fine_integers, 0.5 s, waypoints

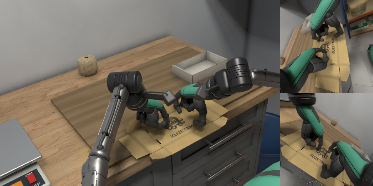R 510 -19 48, 13 12 -98, 99 8 14, 29, tips 15 17 110, 16 77 111, 7 44 73, -10 41 65, -21 39 59. L 531 86 31, -7 13 -99, -45 88 14, 0, tips 33 -78 94, 28 -109 121, 5 -40 64, -10 -37 59, -22 -38 55. Base. Camera -21 443 583, 73 -43 -53, -56 -83 -9
51021,-1882,4780,21047,22993,2799,2864,1497,1664,10999,1554,7700,11076,657,4355,7317,-996,4069,6507,-2121,3906,5874,53133,8612,3126,7162,-30118,-2145,0,3322,-7838,9417,2842,-10946,12119,540,-4042,6369,-992,-3748,5864,-2225,-3760,5463,0,0,0

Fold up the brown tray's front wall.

46862,-1585,933,20580,22553,3646,790,1670,3099,10381,1831,6315,10336,644,4362,6883,-992,4060,6086,-2036,4038,5575,53100,8711,2357,7173,-29984,-2650,0,3322,-7825,9427,2871,-11091,12062,542,-4044,6361,-997,-3726,5815,-2208,-3769,5464,13,-16,4
